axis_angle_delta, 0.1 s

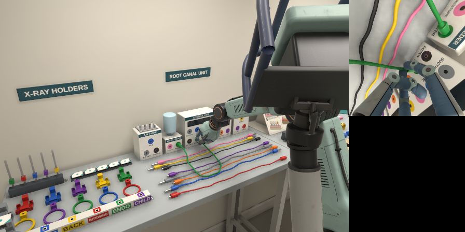R 618 8 41, 60 1 -80, 80 0 60, 17, tips 0 28 100, 9 -5 144, -10 -5 144. Base. Camera -197 583 553, 83 -44 -36, -47 -88 -2

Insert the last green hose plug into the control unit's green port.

position: 1.4 0.0 0.2; rotation: 1.00 -0.09 -0.01 4.3; gripper: 0.4; thumb: 0.0 0.0 -0.1; index: -0.7 0.7 -0.1; middle: 0.9 0.8 -0.1
base: 0.0 0.0 0.0
